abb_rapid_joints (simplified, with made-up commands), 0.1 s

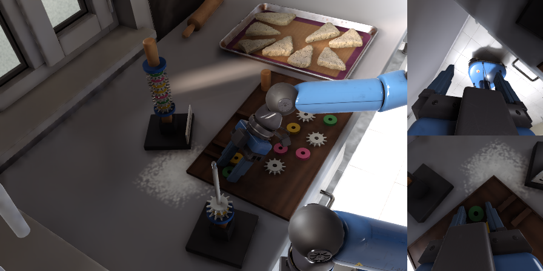R joints -9 17 76 19 -55 -29, 659 -67 28, 57 36 -74, 53 -84 0, 47. L joints 6 11 104 0 -115 -6, 488 257 82, 0 0 -100, 0 -100 0, 94. Torso joints 789. Base. Camera 550 561 818, 17 -67 -72, -98 -14 -10
T_ROB_R: MoveAbsJ [-8.6,16.5,76.3,19.2,-54.8,-29.4], v10, fine, tool0;
T_ROB_R: g_MoveTo 47.1;
T_ROB_L: MoveAbsJ [5.8,11.1,103.9,0.0,-115.0,-5.8], v10, fine, tool0;
T_ROB_L: g_MoveTo 94.0;
Set_torso [789.2];
Set_base [0.0,0.0,0.0];

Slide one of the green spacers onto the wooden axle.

T_ROB_R: MoveAbsJ [-8.6,16.6,76.3,19.2,-54.9,-29.4], v10, fine, tool0;
T_ROB_R: g_MoveTo 10.6;
